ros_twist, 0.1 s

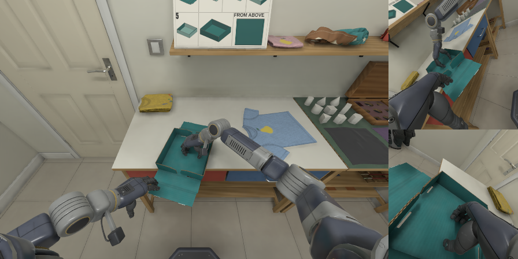R 544 9 819, -1 -3 -100, 36 93 -4, 51, tips 15 13 124, 22 79 126, 5 79 125, -12 81 122, -27 83 109. L 307 176 879, 8 -5 -100, -78 62 -9, 96, tips 15 12 123, 21 -105 124, 4 -106 125, -13 -106 121, -28 -103 103. Base. Head 0 46. Camera 109 1 1443, 70 0 -72, 0 -100 0

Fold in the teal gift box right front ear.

right_twist: {linear: {x: 0.076, y: 0.000, z: -0.005}, angular: {x: 0.00, y: 0.00, z: 0.00}}
right_gripper: {position: 0.054}
right_thumb: {thumb_x: 0.000, thumb_y: 0.000, thumb_z: 0.000}
right_index: {index_x: 0.000, index_y: 0.000, index_z: 0.000}
right_middle: {middle_x: 0.000, middle_y: 0.000, middle_z: 0.000}
right_ring: {ring_x: 0.000, ring_y: 0.000, ring_z: 0.000}
right_little: {little_x: 0.000, little_y: 0.000, little_z: 0.000}
left_twist: {linear: {x: 0.000, y: 0.000, z: 0.000}, angular: {x: 0.00, y: 0.00, z: 0.00}}
left_gripper: {position: 0.096}
left_thumb: {thumb_x: 0.000, thumb_y: 0.000, thumb_z: 0.000}
left_index: {index_x: 0.000, index_y: 0.000, index_z: 0.000}
left_middle: {middle_x: 0.000, middle_y: 0.000, middle_z: 0.000}
left_ring: {ring_x: 0.000, ring_y: 0.000, ring_z: 0.000}
left_little: {little_x: 0.000, little_y: 0.000, little_z: 0.000}
cmd_vel: {linear: {x: 0.000, y: 0.000}, angular: {z: 0.00}}
head: {pan: 0.00, tilt: 0.00}
